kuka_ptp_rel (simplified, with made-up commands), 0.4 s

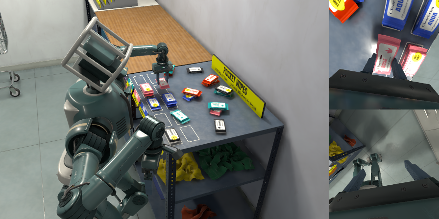R joints 146 81 -109 126 -60 114 -124, 278 -333 250, -1 0 -100, -9 -100 0, 110. L joints 98 111 -97 100 -92 91 -78, 253 597 59, 1 -1 -100, -92 -38 0, 42. Torso joints 351. Base. Camera 355 -1083 1065, -4 81 -58, 100 6 1

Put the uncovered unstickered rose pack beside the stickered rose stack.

R: PTP_REL {A1 0.03, A2 0.01, A3 0.03, A4 0.05, A5 0.04, A6 0.02, A7 0.05}
L: PTP_REL {A1 -0.67, A2 0.68, A3 -1.07, A4 -0.80, A5 -0.11, A6 -1.77, A7 -1.44}
L: GRIP(41.5)
